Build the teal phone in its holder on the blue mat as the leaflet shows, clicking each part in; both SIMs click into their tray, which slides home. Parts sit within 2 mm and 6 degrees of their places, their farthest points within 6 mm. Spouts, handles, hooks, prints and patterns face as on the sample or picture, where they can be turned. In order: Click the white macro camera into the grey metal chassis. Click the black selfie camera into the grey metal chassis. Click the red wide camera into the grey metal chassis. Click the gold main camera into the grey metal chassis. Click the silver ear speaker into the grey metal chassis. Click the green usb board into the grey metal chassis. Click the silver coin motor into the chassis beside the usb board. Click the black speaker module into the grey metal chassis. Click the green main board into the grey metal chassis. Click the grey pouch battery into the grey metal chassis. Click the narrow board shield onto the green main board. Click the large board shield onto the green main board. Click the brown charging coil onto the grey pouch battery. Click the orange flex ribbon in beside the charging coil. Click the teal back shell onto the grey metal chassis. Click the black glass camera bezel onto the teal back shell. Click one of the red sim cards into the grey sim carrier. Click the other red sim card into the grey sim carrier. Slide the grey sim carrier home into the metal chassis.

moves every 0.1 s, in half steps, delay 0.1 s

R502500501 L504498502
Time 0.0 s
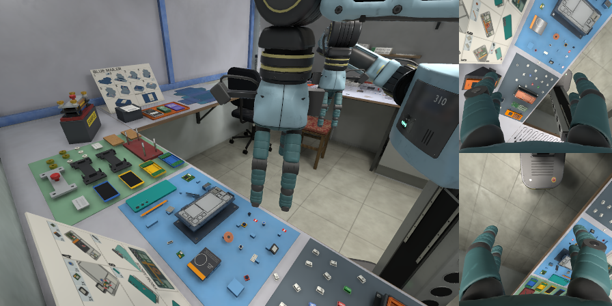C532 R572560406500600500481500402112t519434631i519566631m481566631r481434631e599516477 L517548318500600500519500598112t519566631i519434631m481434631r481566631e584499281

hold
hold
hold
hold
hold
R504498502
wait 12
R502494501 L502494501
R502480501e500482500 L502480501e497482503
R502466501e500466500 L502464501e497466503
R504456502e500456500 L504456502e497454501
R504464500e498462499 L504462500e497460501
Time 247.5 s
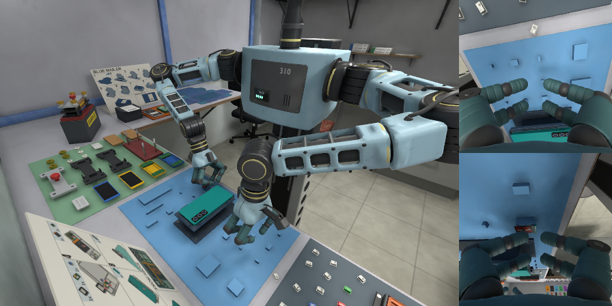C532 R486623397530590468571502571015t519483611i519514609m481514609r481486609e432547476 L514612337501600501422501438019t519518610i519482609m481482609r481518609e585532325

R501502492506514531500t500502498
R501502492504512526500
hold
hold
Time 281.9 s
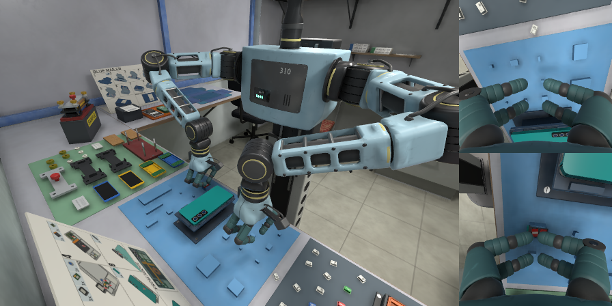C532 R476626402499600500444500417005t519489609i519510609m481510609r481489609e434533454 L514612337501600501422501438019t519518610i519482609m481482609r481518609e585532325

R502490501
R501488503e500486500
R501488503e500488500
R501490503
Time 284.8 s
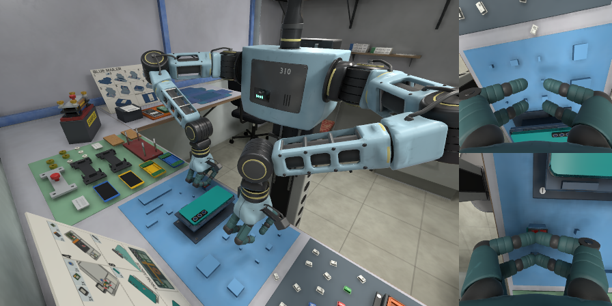C532 R476626402500600501436501423000t519495609i519506609m481505609r481494609e434533453 L514612337501600501422501438019t519518610i519482609m481482609r481518609e585532325

hold
hold
hold
R501500503499502502500t500502498i500496497m500496497r500504497
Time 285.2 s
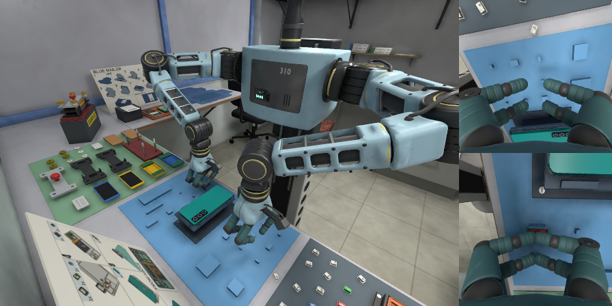C532 R476626402500600501435501424000t519495609i519506609m481505609r481494609e434534453 L514612337501600501422501438019t519518610i519482609m481482609r481518609e585532325

R503500503499506502500t500500499i500499499m500499499r500501499
R503500503500510500500
R503500503500514500500t500502499i500498498m500498498r500503498
R503500503500516500500t500504498i500495496m500495496r500505496
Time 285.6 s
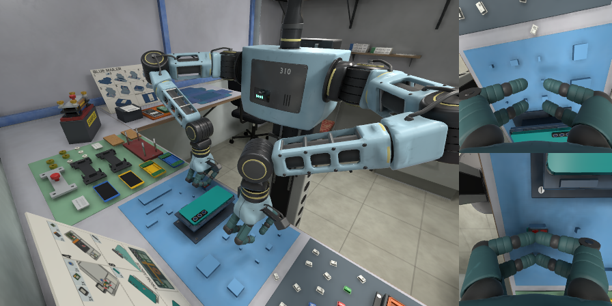C532 R476626402500600501432501427000t519494609i519506609m481506609r481493609e434534453 L514612337501600501422501438019t519518610i519482609m481482609r481518609e585532325

R503500503500516500500i500494496m500494496r500506496
R503498503500512500500m500494496r500506496
R501498503500508500500t500504497i500494496m500494496r500506496
hold
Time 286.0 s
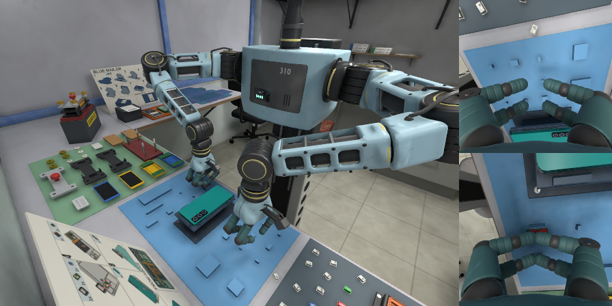C532 R477626403500600501427501432000t519495608i519506608m481506608r481494608e434534454 L514612337501600501422501438019t519518610i519482609m481482609r481518609e585532325

hold
R502500501t500504498i500494496
hold
hold
hold
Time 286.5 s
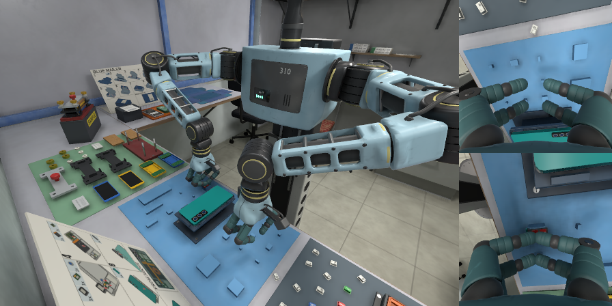C532 R477626402500600501426501432000t519495609i519506608m481506608r481494608e434534454 L514612337501600501422501438019t519518610i519482609m481482609r481518609e585532325

R501500503498502499500
R501500503498504499500
R503500503500508500500
R503498503500512500500
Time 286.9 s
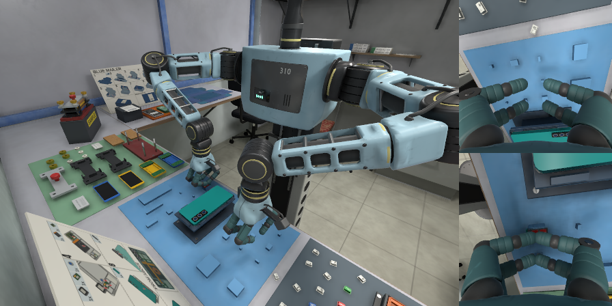C532 R477626403500600500425500434000t519495609i519506609m481506608r481494608e434534454 L514612337501600501422501438019t519518610i519482609m481482609r481518609e585532325

R503498503500514500500
R503498503500516500500
R503500503500512500500
R504500502500510500500
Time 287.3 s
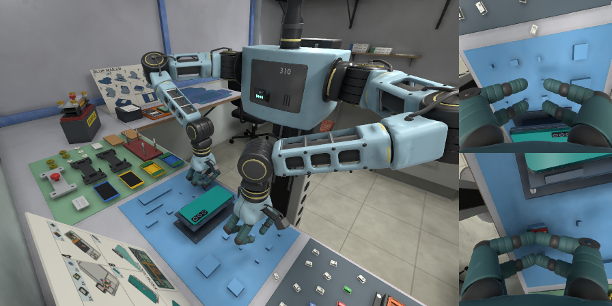C532 R477626403500600500420501440000t519495609i519506609m481506608r481494608e433535454 L514612337501600501422501438019t519518610i519482609m481482609r481518609e585532325

R502500501
hold
hold
R501502503
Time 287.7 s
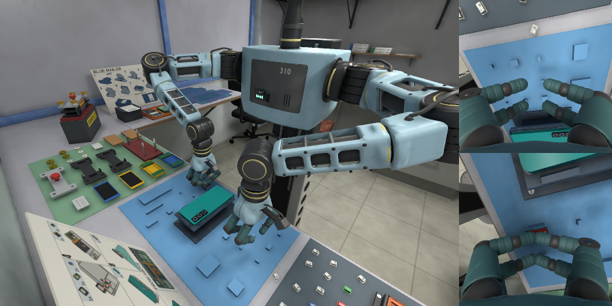C532 R477626403501600500419501442000t519495609i519506609m481506608r481494608e433535454 L514612337501600501422501438019t519518610i519482609m481482609r481518609e585532325

R499504502
R499510502
R500514500
R500518500
R498524499
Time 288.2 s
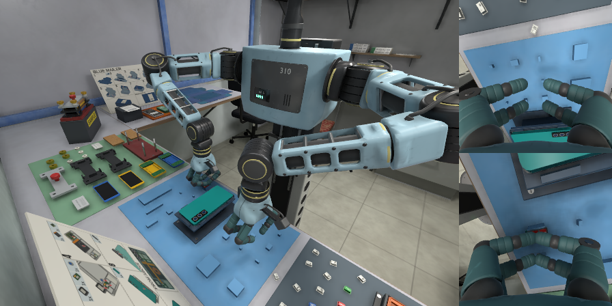C532 R477627403501600500419501442000t519495608i519506608m481506608r481494608e433535454 L514611337501600501422501438019t519518610i519482609m481482609r481518609e585532325

R497526501
R497528501
Ri500494499
R497524501
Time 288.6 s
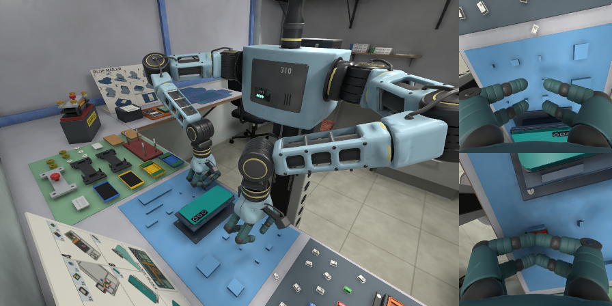C532 R477628403501600499419500442000t519495605i519506605m481506608r481494608e433536454 L514611337501600501422501438019t519518610i519482609m481482609r481518609e585532325

R497514501
R499504502
R501496503
R501490503t500503501
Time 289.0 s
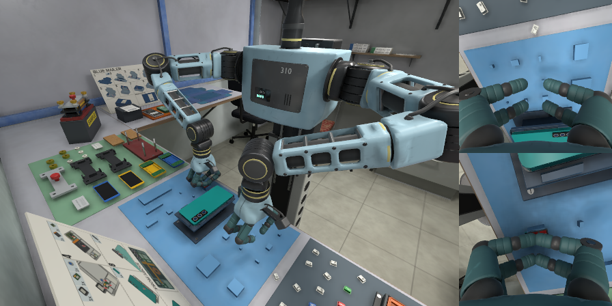C532 R477628403501600499419500442000t519495605i519506605m481506608r481494608e433536455 L514612337501600501422501438019t519518610i519482609m481482609r481518609e585532325

R501488503t500501501i500497500m500497497r500503497
R503486503t500497501i500501501m500501500r500499500
R503482503t500495501i500504501m500505501r500496501
R503480503r500496501
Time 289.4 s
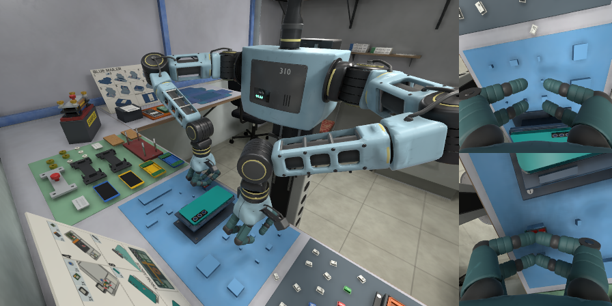C532 R477626403501600500419501442000t519493609i519507609m481507609r481493609e433535455 L514612337501600501422501438019t519518610i519482609m481482609r481518609e585532325

R502482501
R502484501
R500488500i500501500e502488496
R501492503
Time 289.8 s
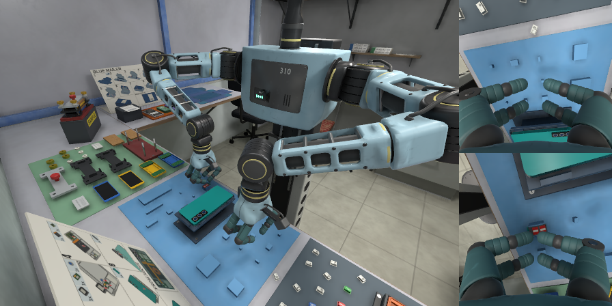C532 R477623403501600500419501442004t519490609i519510609m481510609r481490609e433534455 L514611337501600501422501438019t519518610i519482609m481482609r481518609e585532325

hold
hold
hold
R501494503500506500500
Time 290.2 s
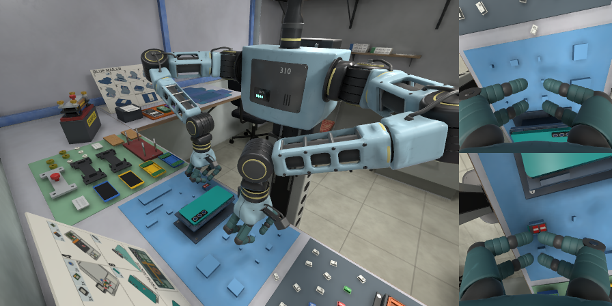C532 R477622403501600500419501442005t519490609i519511609m481511609r481490610e433532455 L514612337501600501422501438019t519518610i519482609m481482609r481518609e585532325

R503488503499518502500t500495500i500505500m500505500r500495500
R508478506499542502500
R516474509500568500500t500496500
R521478512498594499500
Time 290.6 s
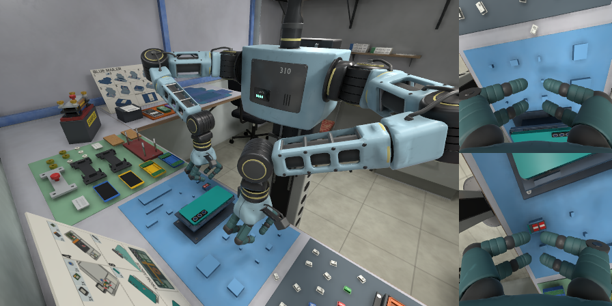C532 R478619403500600500409500458014t519485609i519515609m481515609r481485610e433532456 L514612337501600501422501438019t519518610i519482609m481482609r481518609e585532325

R523486512498610499500
R525494509498618499500e499514497
R525498507498620499500e502512490
R524506504498614499500e503518488 Le498506499
